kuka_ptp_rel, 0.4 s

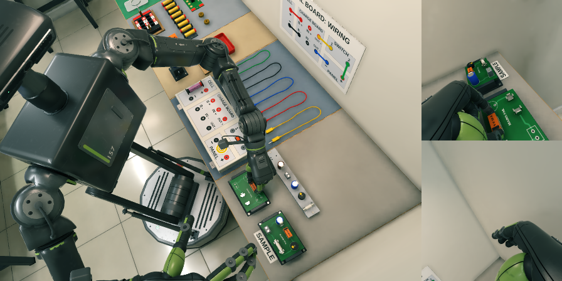R joints 46 44 -1 123 -105 74 -104, 465 -174 1278, 20 90 -39, 98 -16 13, 96, tips 15 -12 123, 21 106 124, 4 106 125, -13 107 122, -28 104 102. L joints 43 36 -64 98 68 -46 5, 448 30 844, -17 -27 -95, -68 73 -9, 10, tips 17 -32 122, 14 -69 126, 6 -45 62, -11 -43 56, -22 -42 51. Torso joints 460. Camera 558 -191 1749, -30 34 -89, 94 29 -20

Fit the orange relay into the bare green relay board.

R: PTP_REL {A1 0.00, A2 0.01, A3 0.01, A4 0.07, A5 -0.01, A6 0.01, A7 0.06}
L: PTP_REL {A1 -0.06, A2 0.19, A3 0.06, A4 0.04, A5 0.18, A6 0.05, A7 -0.20}
L: GRIP(12.9)
L: SET_thumb({thumb_x -5.0, thumb_y 42.1, thumb_z 21.2})
L: SET_index({index_x -11.2, index_y -54.0, index_z 28.4})
